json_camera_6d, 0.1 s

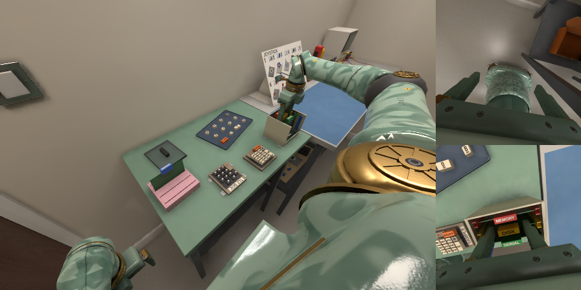R 292 -133 714, -1 70 71, 74 -47 48, 57. L -238 372 444, 0 72 70, 72 -48 50, 110. Base. Head -44 44. Camera 1358, 0 -72 -70
{"right": {"position": [0.292, -0.133, 0.714], "rotation": [-0.670, -0.533, 0.517, 0.743, -0.470, 0.477], "gripper": 0.057}, "left": {"position": [-0.238, 0.372, 0.444], "rotation": [-0.694, -0.501, 0.518, 0.720, -0.483, 0.498], "gripper": 0.110}, "base": [0.000, 0.000, 0.000], "head": [-0.767, 0.769]}

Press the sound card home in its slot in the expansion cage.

{"right": {"position": [0.293, -0.134, 0.713], "rotation": [-0.669, -0.534, 0.517, 0.743, -0.470, 0.476], "gripper": 0.057}, "left": {"position": [-0.238, 0.373, 0.444], "rotation": [-0.694, -0.501, 0.518, 0.720, -0.483, 0.498], "gripper": 0.110}, "base": [0.000, 0.000, -0.001], "head": [-0.765, 0.769]}
